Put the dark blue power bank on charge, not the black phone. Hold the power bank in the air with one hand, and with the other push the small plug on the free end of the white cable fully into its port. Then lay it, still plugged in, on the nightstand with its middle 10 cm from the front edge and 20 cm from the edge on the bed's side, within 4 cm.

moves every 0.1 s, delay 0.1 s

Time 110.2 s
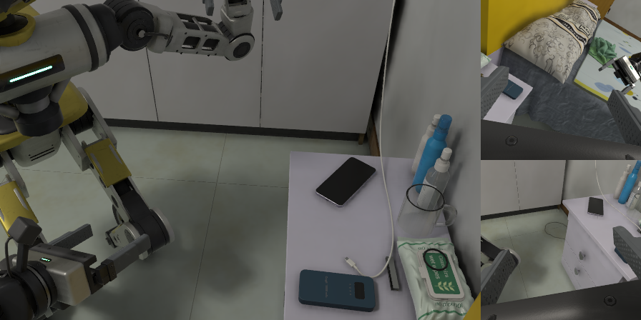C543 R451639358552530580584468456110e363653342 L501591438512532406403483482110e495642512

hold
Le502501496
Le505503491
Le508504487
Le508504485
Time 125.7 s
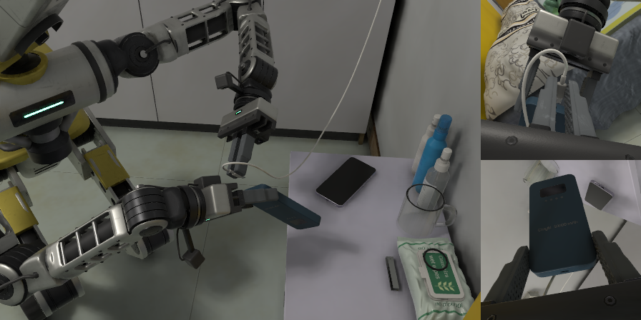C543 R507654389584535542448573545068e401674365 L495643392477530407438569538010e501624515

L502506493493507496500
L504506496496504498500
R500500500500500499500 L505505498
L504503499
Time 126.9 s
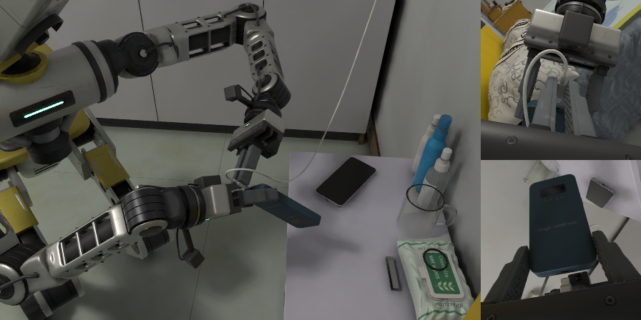C543 R507654389584534542448572546068e400674366 L497646389470523407445575536010e504632512

hold
hold
R500499500
hold
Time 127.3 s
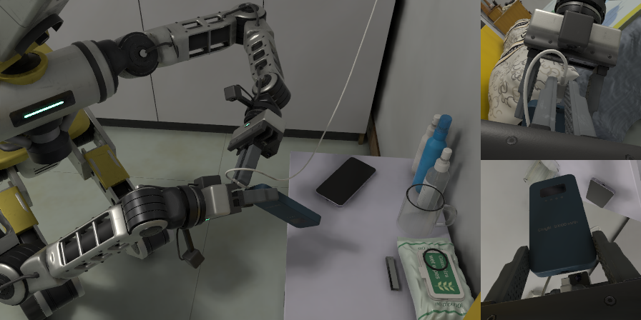C543 R507654389584534542448572546068e400674366 L497646389470523407445575536010e504632512

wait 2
L501501500
L502502501502501500500
L503503501504501500500
L504502500
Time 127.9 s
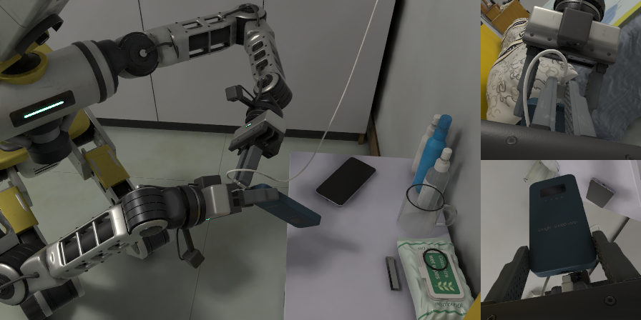C543 R507654389584534542448572546068e401674366 L497646389469524408445574538010e504633511

L503503500
L503502500
L503501500
L503500500
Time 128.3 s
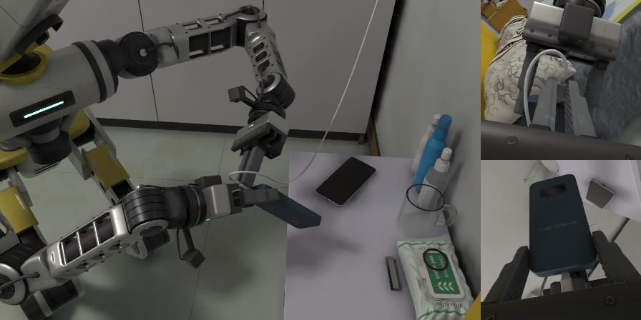C543 R507654389584534542448572546068e401674366 L498647389468526409445574540010e504634511

L504499499
L504498499
L504499499
L504499499
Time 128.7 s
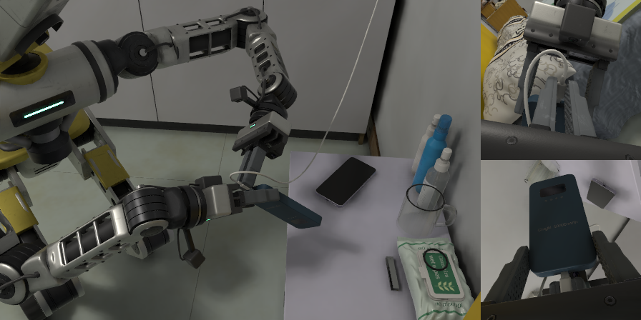C543 R508654389584534542448572547068e401674366 L499647389468526409445573540010e505634510

L505501500
L505503501
L506505501
L508505501
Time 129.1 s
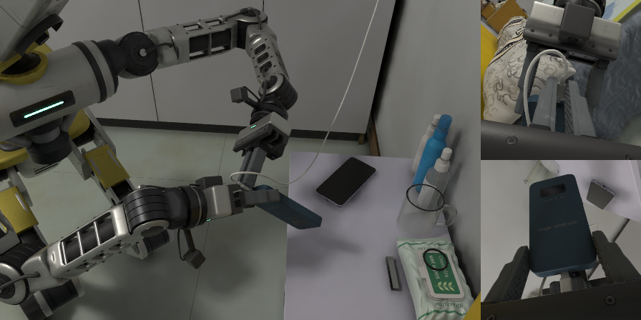C543 R508654389584534542448572546068e401674366 L499647389467525409445574540010e505635510

L509506500
L510506500
L511506500
L512506501
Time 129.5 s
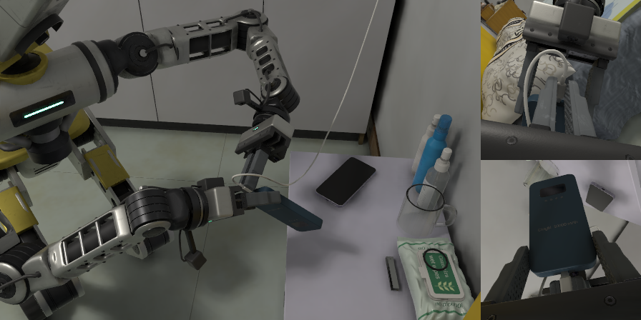C543 R508655388584535541447571546068e401674366 L499648389466525409446573540010e505635510

L513507500
L514507500
L514508500
R500499500500500500500 L499499500500500500500
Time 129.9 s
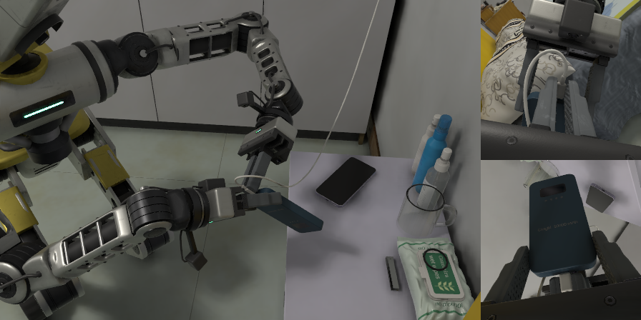C543 R509656388584535541447571546068e401674366 L501650389466525409445573541010e505637509

R500500500500500500500
hold
hold
hold
